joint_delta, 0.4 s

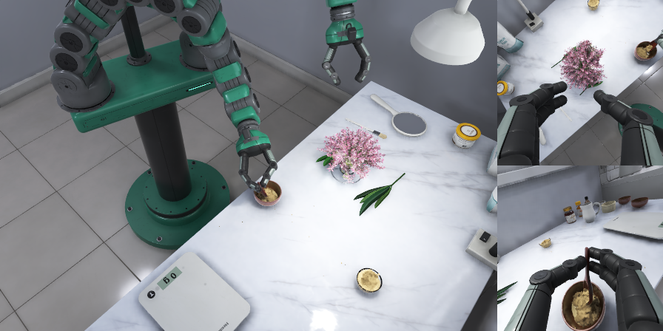R joints -56 15 8 29 63 -25 83, 667 97 108, 93 -24 -28, -31 -92 -24, 0, tips 0 1 140, 12 18 147, -12 18 147. L joints 35 2 -7 28 47 16 3, 575 406 264, 50 -7 -86, -42 -89 -17, 39, tips 0 29 145, 12 -27 147, -12 -27 147. Camera 1165 -220 891, -56 31 -77, 48 87 0

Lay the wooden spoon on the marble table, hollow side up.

R494507479494531497381500t500502499i500496499m500495498 L500500500500500500500501t500500500i500500500m500500500
